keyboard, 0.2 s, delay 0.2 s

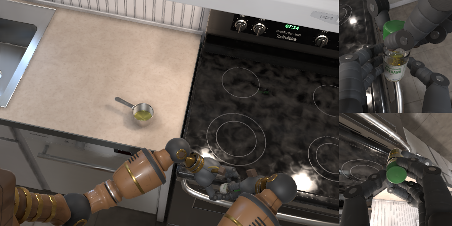R 292 1134 454, -22 91 34, -88 -4 -46, 32, tips 0 -23 144, 23 11 146, 0 26 145, -23 10 146. L 272 1190 476, 76 59 -27, -46 20 -86, 35, tips 0 27 144, 23 -25 146, 0 -27 146, -23 -26 146. Camera 1306, 6 84 54, 100 -7 0

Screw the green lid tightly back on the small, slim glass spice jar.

R> a1 x15 L> x15
